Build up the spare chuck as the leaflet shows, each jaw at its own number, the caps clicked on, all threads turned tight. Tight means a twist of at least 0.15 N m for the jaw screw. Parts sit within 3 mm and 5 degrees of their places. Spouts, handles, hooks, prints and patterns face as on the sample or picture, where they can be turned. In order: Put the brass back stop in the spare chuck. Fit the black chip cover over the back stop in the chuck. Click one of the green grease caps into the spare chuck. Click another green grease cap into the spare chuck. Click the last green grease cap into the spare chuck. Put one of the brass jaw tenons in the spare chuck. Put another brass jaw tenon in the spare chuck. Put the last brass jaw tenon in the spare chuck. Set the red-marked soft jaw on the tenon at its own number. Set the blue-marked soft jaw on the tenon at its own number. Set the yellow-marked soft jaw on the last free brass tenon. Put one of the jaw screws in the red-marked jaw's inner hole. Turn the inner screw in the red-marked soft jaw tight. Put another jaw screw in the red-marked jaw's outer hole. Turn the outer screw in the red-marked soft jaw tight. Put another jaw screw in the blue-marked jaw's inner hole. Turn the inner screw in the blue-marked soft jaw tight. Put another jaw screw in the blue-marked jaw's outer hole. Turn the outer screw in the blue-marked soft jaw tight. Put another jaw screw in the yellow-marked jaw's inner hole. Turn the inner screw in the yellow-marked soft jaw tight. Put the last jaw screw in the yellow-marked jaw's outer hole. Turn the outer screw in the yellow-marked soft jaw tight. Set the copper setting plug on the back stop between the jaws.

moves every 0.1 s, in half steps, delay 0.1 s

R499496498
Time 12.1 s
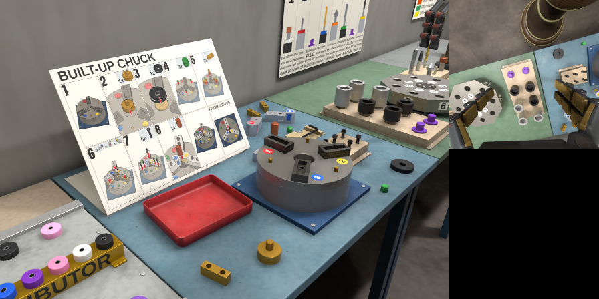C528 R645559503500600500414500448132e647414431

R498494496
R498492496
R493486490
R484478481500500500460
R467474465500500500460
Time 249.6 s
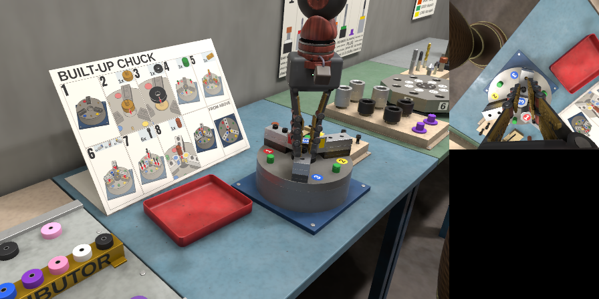C528 R541590422500600500400500490018e605442394

R507500501500418500500
R504498500500470500500
R499498498500540500500
R496498497500594500497
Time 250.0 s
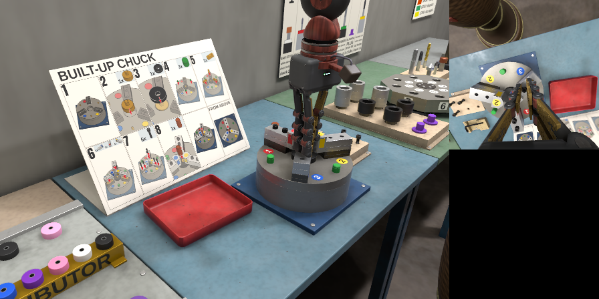C528 R541590422500600500414500449011e606442394

R495498498500622500500
R496498500500622500506
R497496499501582502500
R500496500501530502500
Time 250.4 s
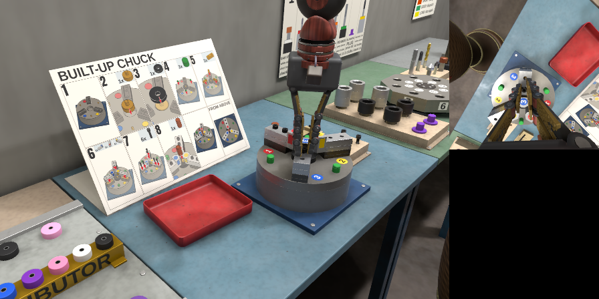C528 R540590422501600500403501525011e605443394

R504496498499460503500
R508498498498406501500
R509500500500378500500
R510500502500380500492
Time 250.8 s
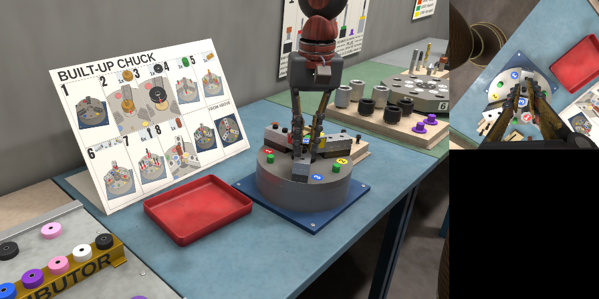C528 R541590422500600500400500491017e605443394

R507496501501418502500
R506496499501468502500
R501496497500538500500
R496496497500594500500
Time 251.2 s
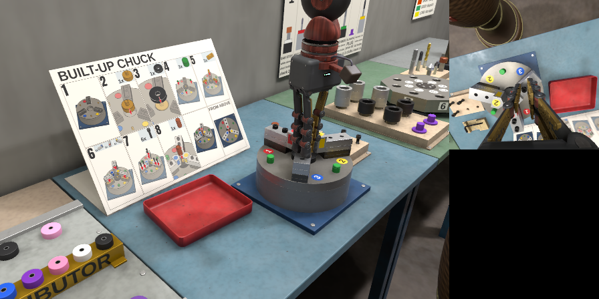C528 R542590422499600500414500449013e606442394

R495496498500624500500
R496496500500622500505
R498494501500582500500
R500494500500530500500
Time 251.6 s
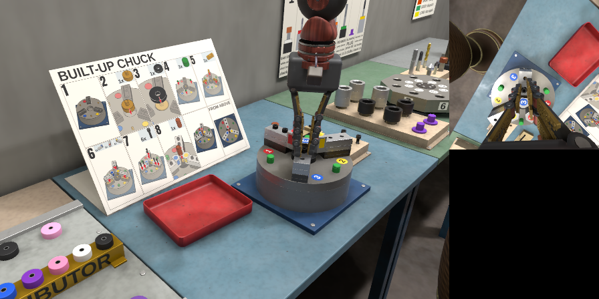C528 R540590422500600500403500525012e605443394

R504494500501460502500
R508498498501406502500
R511500499500376500500
R509500500500378500491
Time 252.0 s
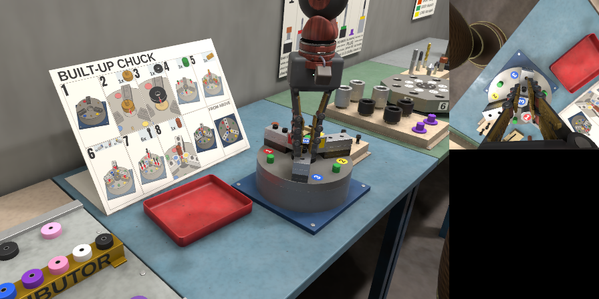C528 R541590422500600500400500491018e605442394

R507498501500418500500
R504496500500470500500
R501496497500540500500
R498496496500594500500
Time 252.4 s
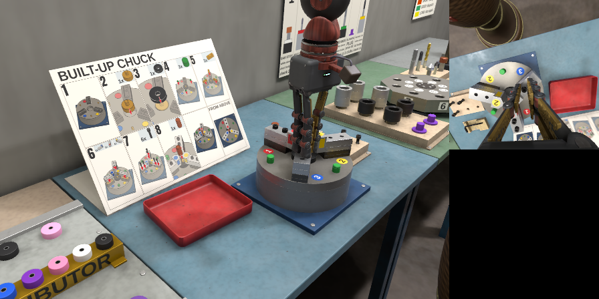C528 R541590422500600500414500449013e606442394

R496496497500624500500
R495496498500622500504
R497494499500582500500
R501494497501530502500
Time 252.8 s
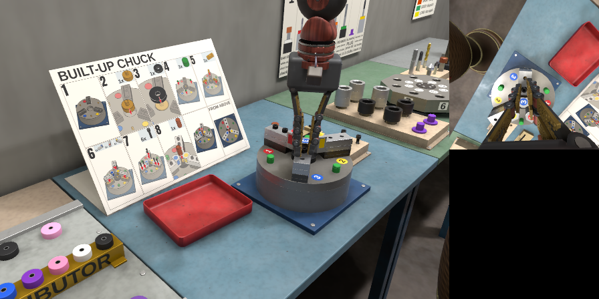C528 R540590422500600500403500525013e605443394

R504494498499460503500
R508496498498406501500
R509500500500376500500
R510500502500378500492
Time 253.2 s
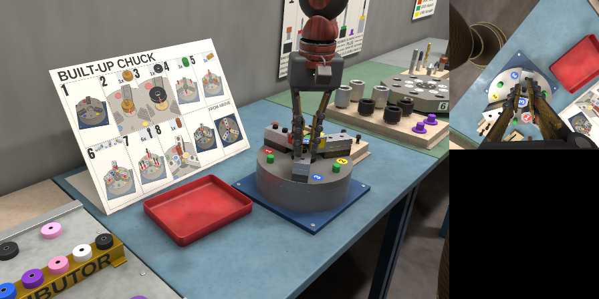C528 R541590422500600500400500491017e605442394

R507498501500418500500
R504496500500470500500
R501496497500540500500
R496496497500594500500
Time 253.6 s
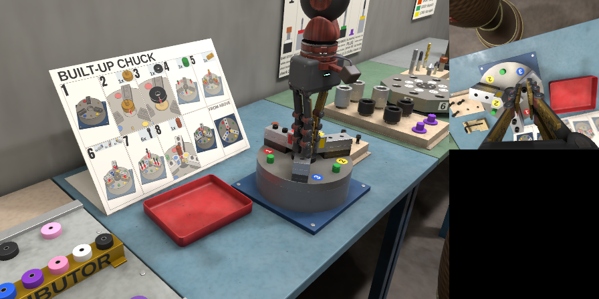C528 R541590422500600500414500449013e606442394

R495494498500622500500
R495494498500620500504
R497494499501582502500
R502494499501530502500
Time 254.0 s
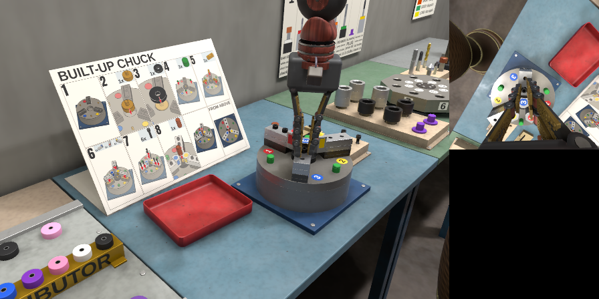C528 R540590422500600500403500525012e605443394

R504494498501460502500
R508494498500406500500
R509498500500378500500
R510500502500380500492
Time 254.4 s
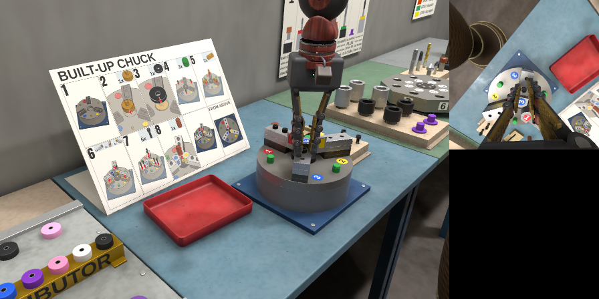C528 R541590421500600500400500490017e605442394

R507500501500418500500
R504496500500470500500
R501496497500540500500
R498496496500594500500
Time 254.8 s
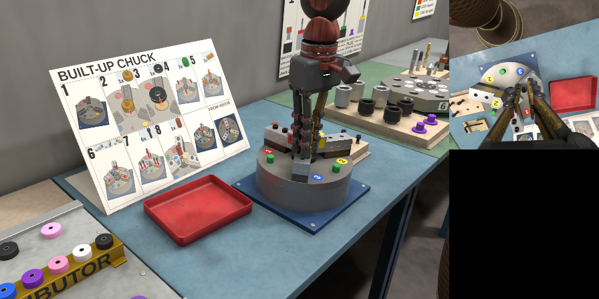C528 R541590422500600500414500449014e606442394

R496496497500622500500
R495496498500620500505
R497496499500582500500
R502496499501530502500
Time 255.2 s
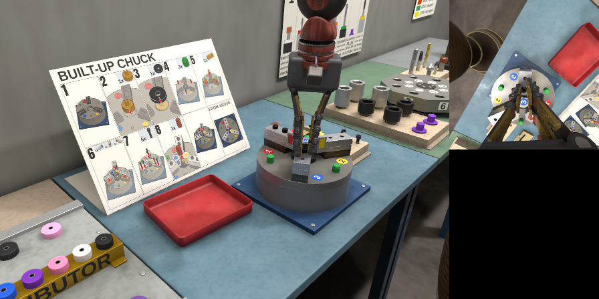C528 R540590422501600500403500525011e605443394

R505496497499460503500
R508498498498406501500
R509498500500378500500
R508498503500380500492
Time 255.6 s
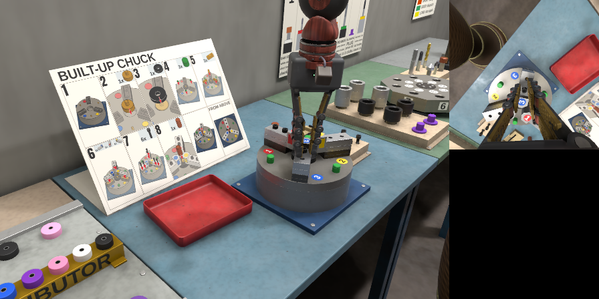C528 R541590421500600500400500491017e605442394

R507498501500418500500
R504498500500470500500
R501496497500538500500
R496496497500594500500
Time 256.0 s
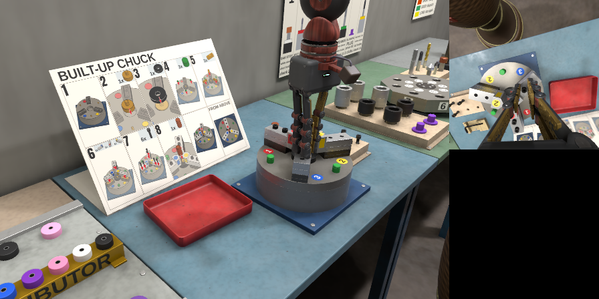C528 R541590422500600500414500449016e606442394

R496496497500622500500
R495496498501620502500
R497494499501580502500
R502494499501534502496
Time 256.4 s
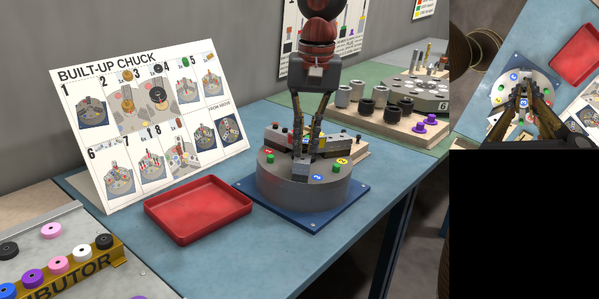C528 R540590422500600500403500525012e605443394

hold
hold
R502494499500502500510
R503492501500496500505
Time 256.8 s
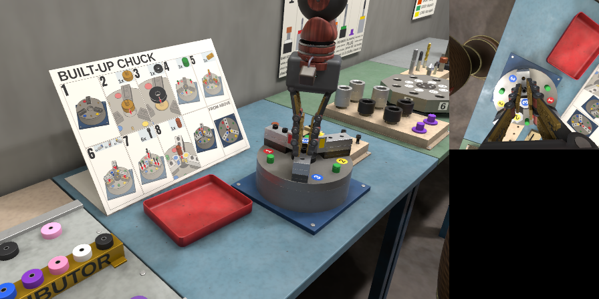C528 R540590422500600500405500531012e605443394

R504494500500454500500
R506494499500406500500
R509496500500378500500
R510500502500380500492
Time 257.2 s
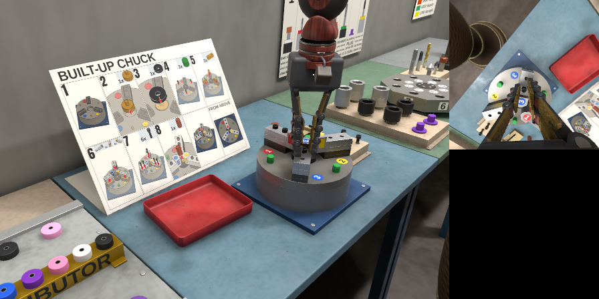C528 R541590422500600500400500490017e605442394

R507500501500418500500
R504498500500470500500
R499498498500540500500
R496498497500594500500
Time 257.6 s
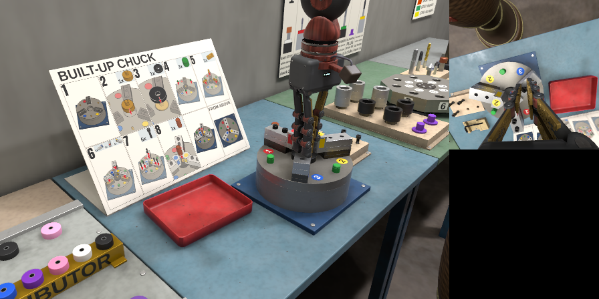C528 R541590422500600500414500449013e606442394

R495496498500622500496
R495496498500622500510
R497496499500582500505
R500496500501530502500
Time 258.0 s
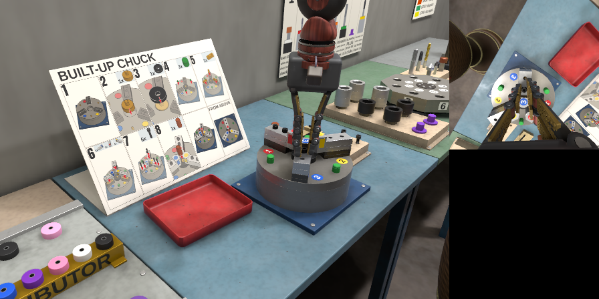C528 R540590422500600500403500525012e605443394

R504496498501460502500
R506496499500406500500
R511498499500376500500
R510498502500378500492
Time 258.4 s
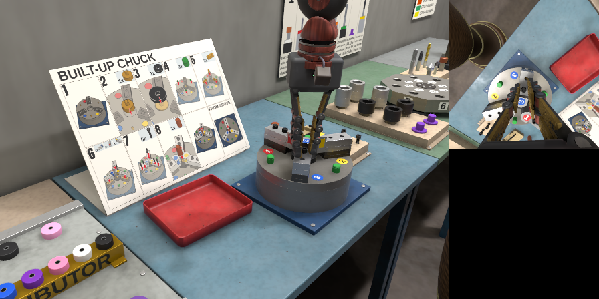C528 R540590422500600500400500491018e605443394

R509498500500418500500
R504498500500470500500
R499496498500540500500
R496496497500594500500
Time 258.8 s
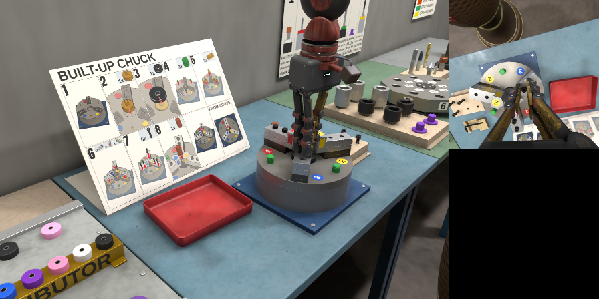C528 R541590422500600500414500449012e606442394

R495496498500624500497
R495496498499622503505
R497494499499582503500
R500494500501530502500
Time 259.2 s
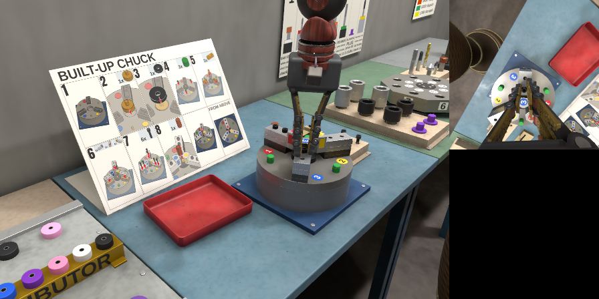C528 R540590422500600500403500525012e605443394

R504496498500460500500
R506496499500406500500
R509498500500376500500
R512498501500378500492
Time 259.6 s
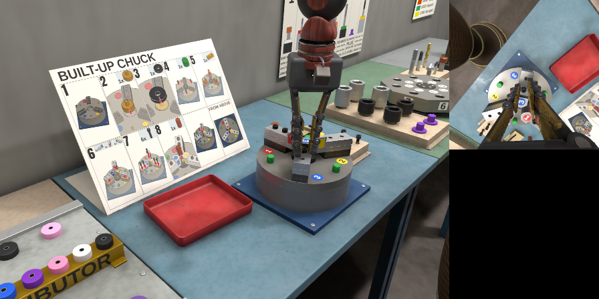C528 R540590422500600500400500491017e605443394

R509498500500418500500
R504498500500470500500
R499498498500540500500
R496496497500594500500
